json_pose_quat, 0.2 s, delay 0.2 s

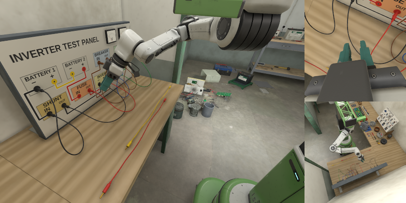R 792 61 213, 47 34 -82, 58 -81 0, 24. Base. Camera 388 475 518, 31 -76 -57, -91 -41 5
{"arm": {"position": [0.792, 0.061, 0.213], "rotation": [0.092, -0.907, -0.293, -0.287], "gripper": 0.024}, "base": [0.000, 0.000, 0.000]}

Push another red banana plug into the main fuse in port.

{"arm": {"position": [0.740, 0.143, 0.168], "rotation": [0.128, -0.863, -0.406, -0.272]}}
